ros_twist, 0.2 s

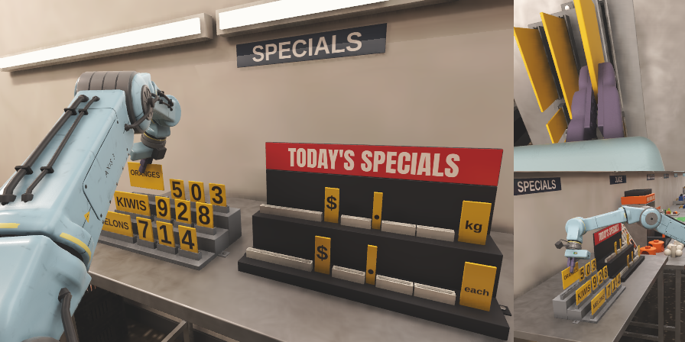R 635 452 186, 0 50 -87, 100 0 0, 3. Base. Camera 30 -233 357, 87 44 -22, 44 -90 -3

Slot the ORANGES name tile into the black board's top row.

twist: {linear: {x: -0.087, y: -0.148, z: 0.095}, angular: {x: 0.00, y: 0.00, z: 0.00}}
gripper: {position: 0.000}
cmd_vel: {linear: {x: 0.000, y: 0.000}, angular: {z: 0.00}}
